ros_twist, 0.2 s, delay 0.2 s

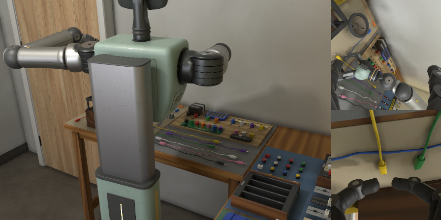R 492 211 27, -1 55 -84, -99 11 9, 16, tips 0 -18 129, 23 99 132, 0 16 131, -23 99 132. L 481 336 343, 67 -47 -57, 37 -46 81, 126, tips 0 76 145, 23 -102 130, 0 -74 147, -23 -102 130. Base. Camera -1043 -588 849, 83 38 -40, 41 -91 -3

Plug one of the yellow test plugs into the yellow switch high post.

right_twist: {linear: {x: 0.000, y: 0.000, z: 0.000}, angular: {x: 0.00, y: 0.00, z: 0.00}}
right_gripper: {position: 0.016}
right_thumb: {thumb_x: 0.000, thumb_y: 0.000, thumb_z: 0.000}
right_index: {index_x: 0.000, index_y: 0.000, index_z: 0.000}
right_middle: {middle_x: 0.000, middle_y: 0.000, middle_z: 0.000}
right_ring: {ring_x: 0.000, ring_y: 0.000, ring_z: 0.000}
left_twist: {linear: {x: 0.000, y: 0.000, z: 0.000}, angular: {x: 0.00, y: 0.00, z: 0.00}}
left_gripper: {position: 0.126}
left_thumb: {thumb_x: 0.000, thumb_y: 0.000, thumb_z: 0.000}
left_index: {index_x: 0.000, index_y: 0.000, index_z: 0.000}
left_middle: {middle_x: 0.000, middle_y: 0.000, middle_z: 0.000}
left_ring: {ring_x: 0.000, ring_y: 0.000, ring_z: 0.000}
cmd_vel: {linear: {x: 0.000, y: 0.000}, angular: {z: 0.00}}
